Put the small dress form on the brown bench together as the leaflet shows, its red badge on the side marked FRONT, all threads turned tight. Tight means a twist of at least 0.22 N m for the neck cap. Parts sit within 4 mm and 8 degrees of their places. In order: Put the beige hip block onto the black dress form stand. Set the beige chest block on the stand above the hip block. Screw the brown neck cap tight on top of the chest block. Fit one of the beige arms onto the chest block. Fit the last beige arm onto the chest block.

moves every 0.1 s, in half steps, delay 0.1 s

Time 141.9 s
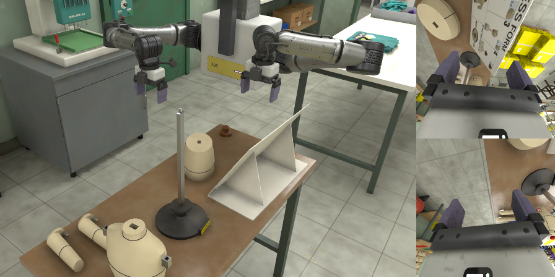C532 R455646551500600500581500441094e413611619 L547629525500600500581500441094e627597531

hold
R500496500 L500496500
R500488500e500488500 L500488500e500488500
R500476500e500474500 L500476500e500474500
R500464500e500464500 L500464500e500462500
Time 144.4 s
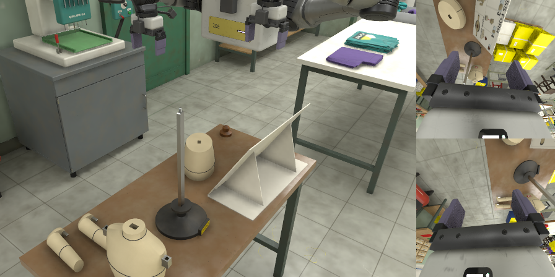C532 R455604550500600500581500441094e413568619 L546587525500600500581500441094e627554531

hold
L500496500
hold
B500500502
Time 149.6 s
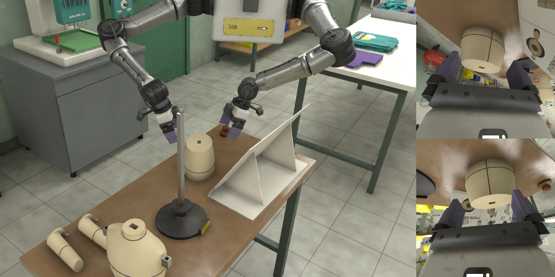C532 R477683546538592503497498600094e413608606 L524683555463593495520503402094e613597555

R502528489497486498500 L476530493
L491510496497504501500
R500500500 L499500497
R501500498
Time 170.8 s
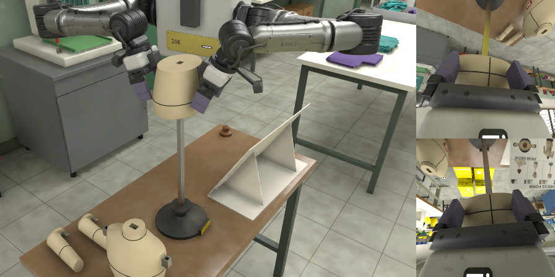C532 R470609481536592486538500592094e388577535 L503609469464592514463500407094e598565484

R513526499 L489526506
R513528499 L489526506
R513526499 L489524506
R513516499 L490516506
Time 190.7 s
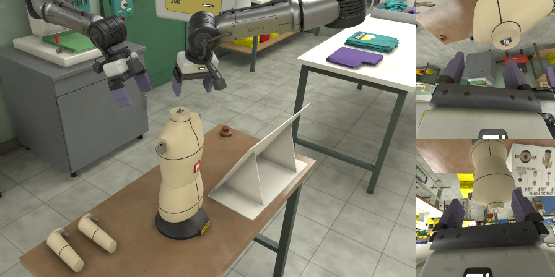C532 R456609482536592485537500593094e378558543 L498606486484594530409497458078e587544477

R494434490 L559500546
R495456493 L538500531
L516500512
hold
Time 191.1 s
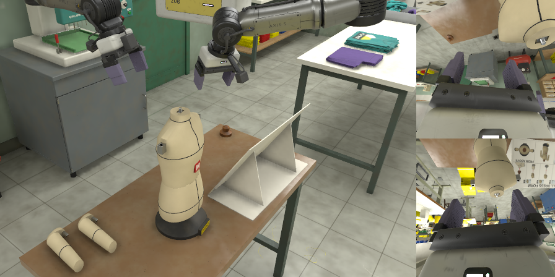C532 R454596480536592485537500593094e378553543 L508606494484594530409497458078e596545481

R500500500
hold
B498500503
B492501511
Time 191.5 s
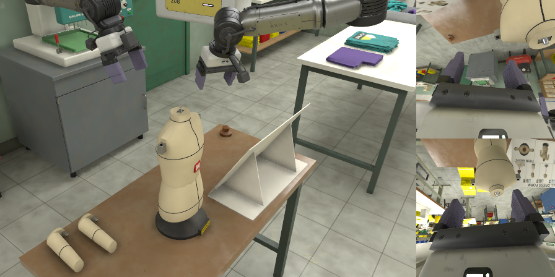C532 R454596480536592485537500593094e378553543 L508606494484594530409498458078e596545481

B483504523
B473506535
B464508546
B457512556
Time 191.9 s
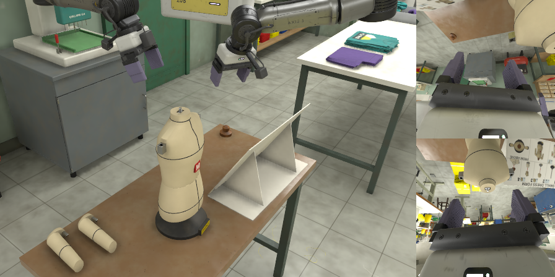C532 R472596485537592489528500596094e391553540 L525606504481594528414498450078e613545500

B452515563
B447519570
B445524574
B444528577
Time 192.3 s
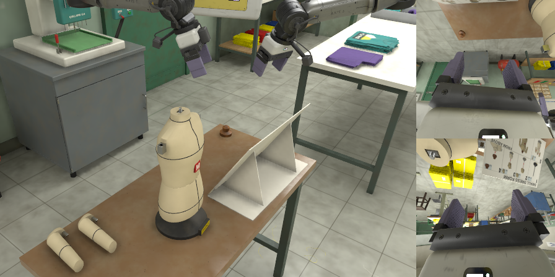C532 R512596500539592497507500600094e421553537 L560606530476594524426498433078e647545544

B446530577
B448533576
B453534572
B459534566
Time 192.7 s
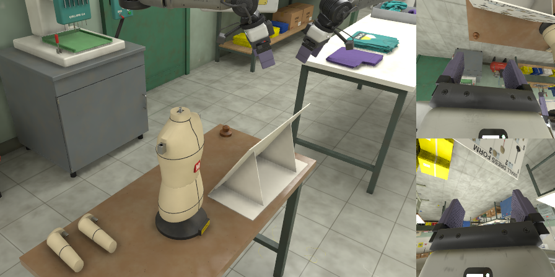C532 R557596523539592506484500599094e459553538 L596606563471594517443498418078e677545597

B466532559
B473528550
B479523541
B486517530
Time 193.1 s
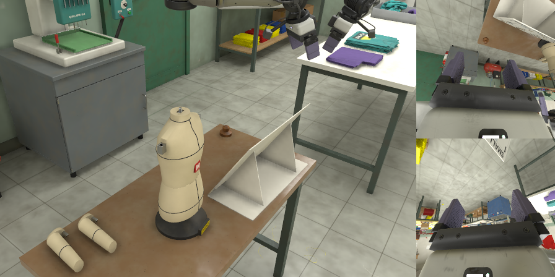C532 R587596543537592512469500595094e488553541 L619606588468594513457498410078e694545634

B492510517
hold
R496500498
hold
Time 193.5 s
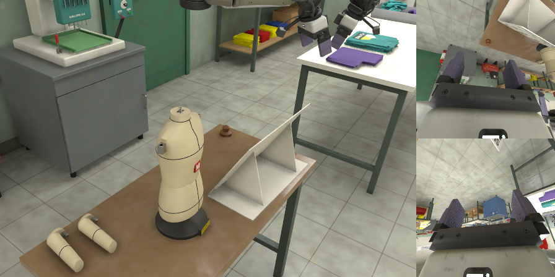C532 R592596546537592513466500594094e493553542 L623606593468594512460498408078e697545641

hold
hold
hold
R486524515498496501464
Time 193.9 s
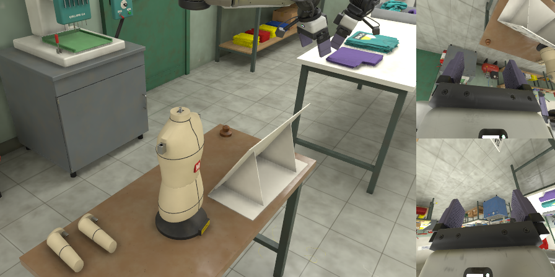C532 R592596546537592513466500594094e493553542 L623606593468594512460498409078e697545641

R472550530496494505500
R460568544495492506500
R455576547495490506500
R452580550495490506500
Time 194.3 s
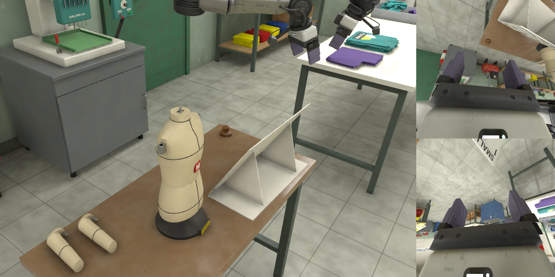C532 R584610555532594512460502592074e488559543 L623606593468594512460498408078e697545641

R452582550496490508500e476532508
R453582551496490508500e481534508
R455580550496492508500e481534508
R453580551496492508500
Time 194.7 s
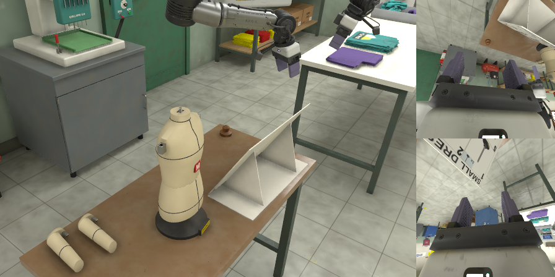C532 R574628566526596511454503589058e483567545 L623606593468594512460498408078e697545641

R453580551495492506500
R454580548496494508500
R452580550496494508500
R453578551496494508500
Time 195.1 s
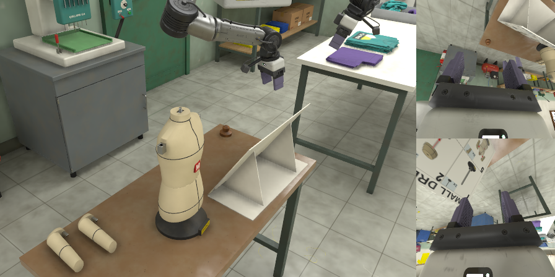C532 R564645576520598508449503586058e480577548 L623606593468594512460498408078e697545641

R453578551496496508500
R452580550496496508500
R452580550496496508500
R452580550496498508500
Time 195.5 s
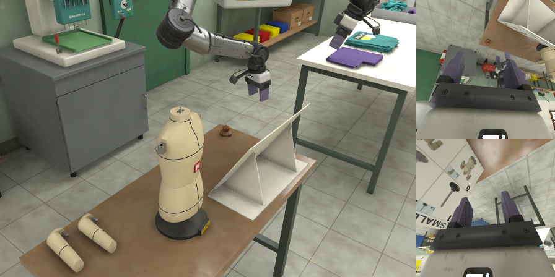C532 R553663588514599506446503584058e477588554 L623606593468594512460498408078e697545641

R453578551496498508500e493548527
R453578551496498508500e494546529
R454578548496500508500
R453580551499500508500
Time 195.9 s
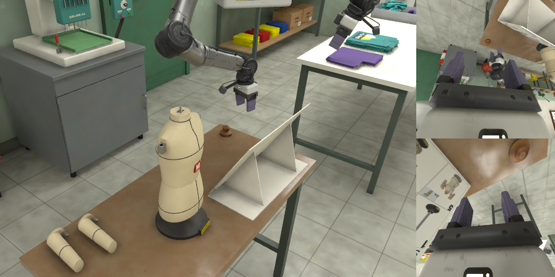C532 R543680599509600503445502584058e475599561 L623606593468594512460498408078e697545641

R451580552499500508500
R453578551496502508500
R452576550496502508500
R460566544497502507500
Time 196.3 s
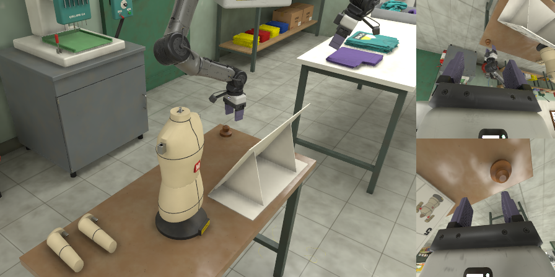C532 R532697610502600501446500584058e472610570 L623606593468594512460498408078e697545641

R467552533498502504500e502528526
R483528517498500504500e504514512
R494510505
R500500500500500500500
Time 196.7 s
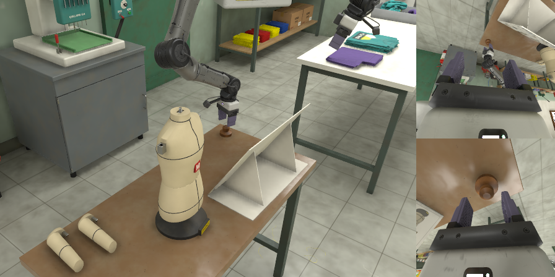C532 R528705615500600500446500584058e473614574 L623606593468594512460498408078e697545641

hold
hold
R500500500
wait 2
R500520500
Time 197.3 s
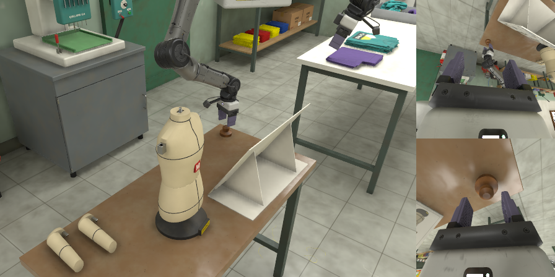C532 R528705615500600500446500584058e473614574 L623606593468594512460498408078e697545641

R498542501
R500552503
R501550502
R502532499
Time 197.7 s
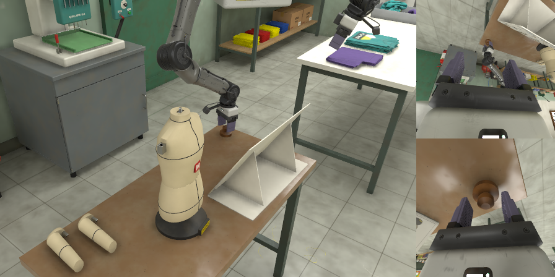C532 R528715615500600500446500584058e475618578 L623606593468594512460498408078e697545641

R500510500
hold
R499500498500500500462
hold
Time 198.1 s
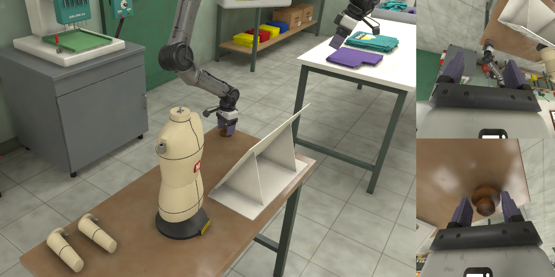C532 R528716615500600500446500584058e475618579 L623606593468594512460498408078e697545641

hold
hold
hold
hold
hold
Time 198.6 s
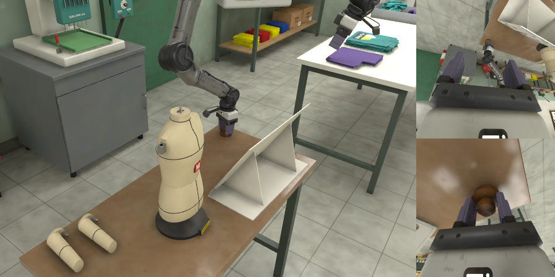C532 R528716615500600500446500584033e475618579 L623606593468594512460498408078e697545641

hold
R500498500
R500490500
R500480500
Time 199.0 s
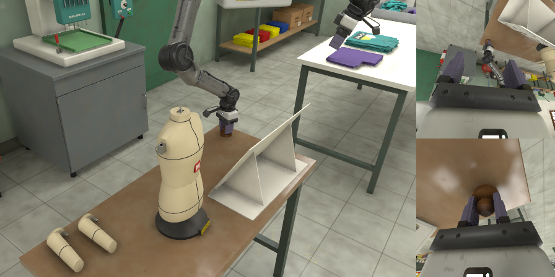C532 R528716615500600500446500584031e475618578 L623606593468594512460498408078e697545641

R500472500
R500466500e494484485
R500462500e494482482
R500462500
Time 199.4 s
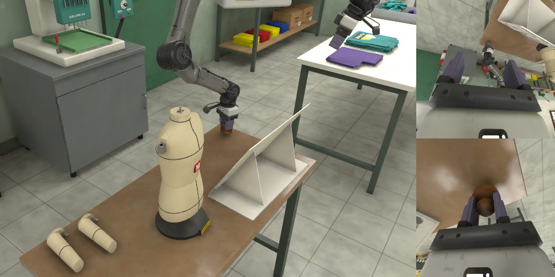C532 R528709615500600500446500584031e474615575 L623606593468594512460498408078e697545641

R498476501
R500490500
hold
hold
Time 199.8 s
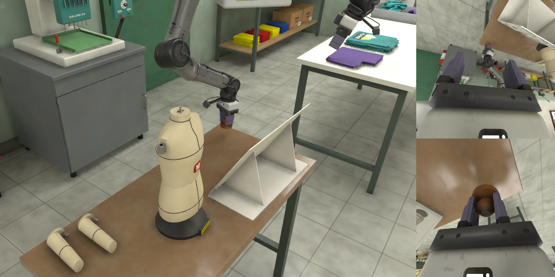C532 R528705615500600500446500584031e473614574 L623606593468594512460498408078e697545641

hold
L500502500
R500510500e500510500 L500510500e500510500
R500526500e500526500 L500524500e500524500
R500534503e500536500 L500534500e500536500
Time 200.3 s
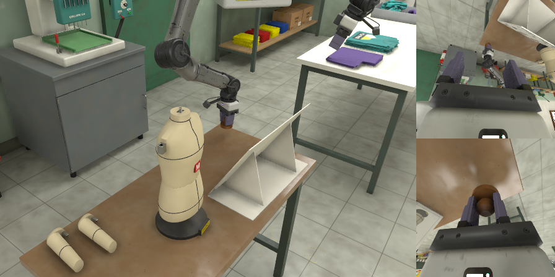C532 R528706614500600500446500584031e473615574 L623607593468594512460498408078e697546641

R500530503e500532500 L500532500e500534500
R500518500e500520500 L500518500e500520500
R500506497
hold
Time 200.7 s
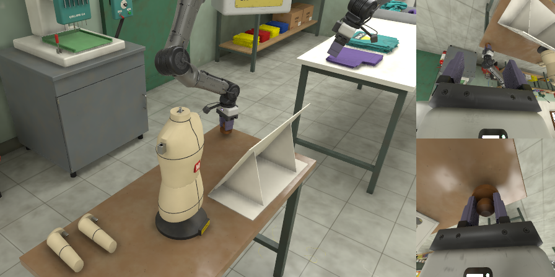C532 R528712615500600500446500584031e473621574 L623613593468594512460498408078e697552641

hold
hold
hold
E492498
E472494
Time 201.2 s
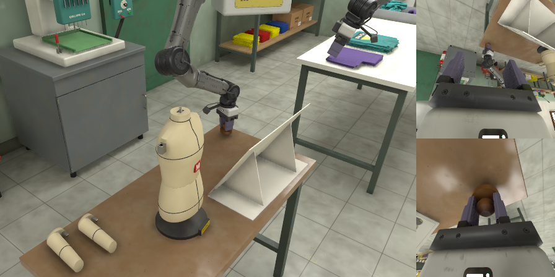C532 R528712615500600500446500584031e473621574 L623613593468594512460498408078e697552641

E442488
E410481
E381475
E359470
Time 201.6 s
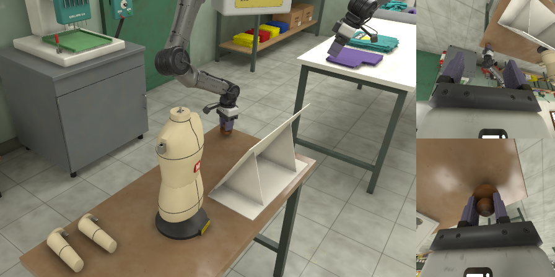C532 R528712615500600500446500584031e473621574 L623613593468594512460498408078e697552641

E347467
E345467
E353469
E370473
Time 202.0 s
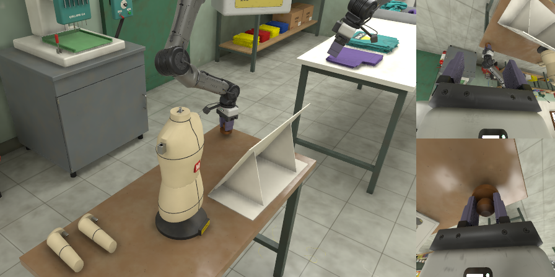C532 R528712615500600500446500584031e473621574 L623613593468594512460498408078e697552641

E396478
E429485
hold
hold
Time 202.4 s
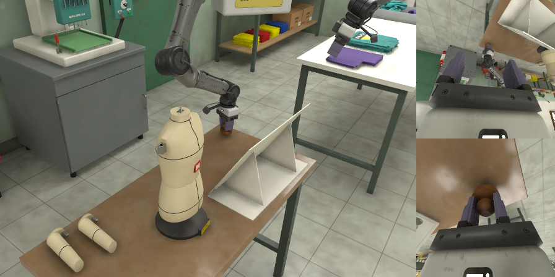C532 R528712615500600500446500584031e473621574 L623613593468594512460498408078e697552641

hold
hold
hold
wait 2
R493480477500496500500
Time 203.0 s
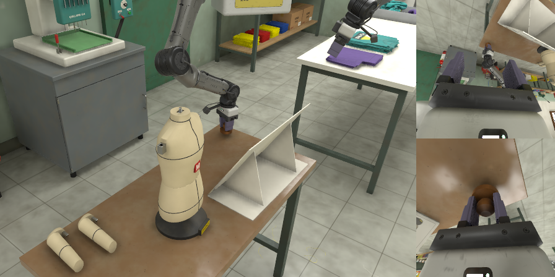C532 R528712615500600500446500584031e473621574 L623613593468594512460498408078e697552641

R486458451500492500500
R478444431500490500500
R477438423500490500500
R478434420500488500500e450432468
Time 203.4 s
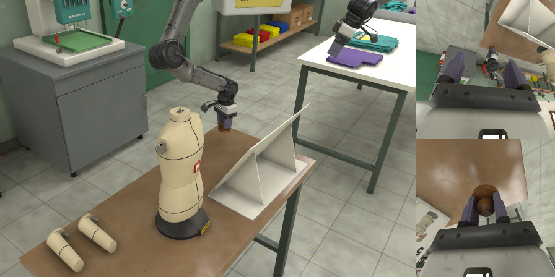C532 R524701601500600500441500580031e466609566 L623613593468594512460498408078e697552641

R478432420500488500500e449432476
R476432421500488500500
R477434418500488500500
R478434420501486502500
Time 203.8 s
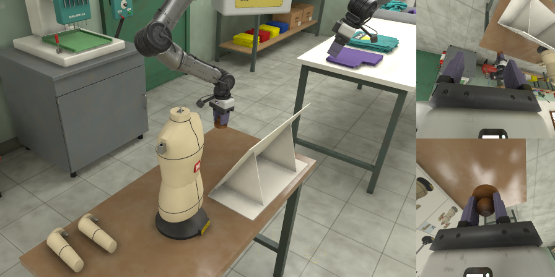C532 R519686584500600500433500575031e456593560 L623613593468594512460498408078e697552641

R476434421500486500500
R476434421500488500500
R476432421500488500500e454440506
R478432420500488500500e457448512
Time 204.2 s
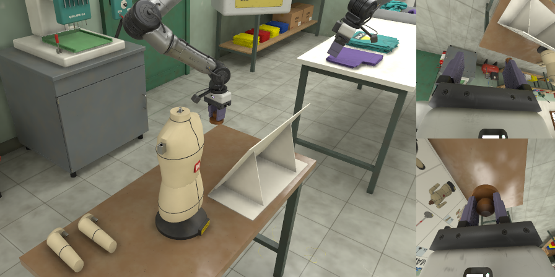C532 R514671566500600500426500568031e447577559 L623613593468594512460498408078e697552641

R477434423500488500500
R478432420500488500500
R478432420500488500500
R476432421501486502500
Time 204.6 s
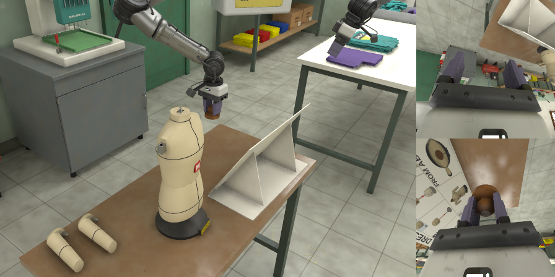C532 R509658551501600500421500562031e442568560 L623613593468594512460498408078e697552641

R476432421501486502500
R478432420500488500500
R478432420500488500500
R477430423500486500500
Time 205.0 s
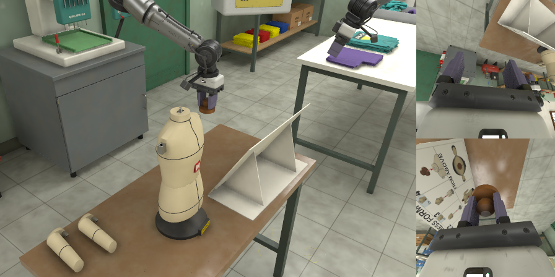C532 R504643534500600501416500554031e438559562 L623613593468594512460498408078e697552641

R478430422500486500500
R476430421498488501500e505468496 Le501500502
R478430420498488501500e510468493
R478432422500486500500e512474492
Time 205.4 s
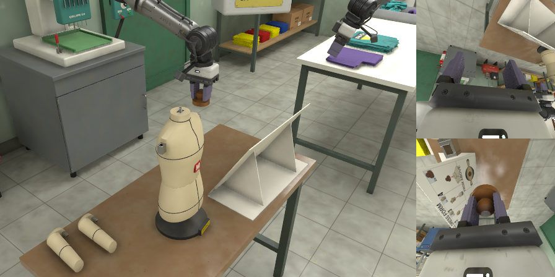C532 R498626514500600501410500544031e438551562 L623613593468594512460498408078e697552641

R477434423500486500500e515478490
R476432421498486501500
R476436416498486501500
R476444412500482500500 L500500500
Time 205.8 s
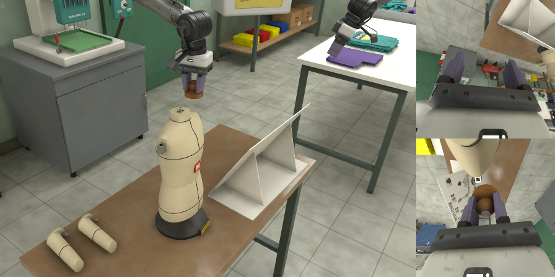C532 R493611497500600501406500534031e443547559 L623613593468594512460498408078e697553641

R475456410500478500500
R475476414498476501500
R477496424498478501500
R485518450499484503500e546512476
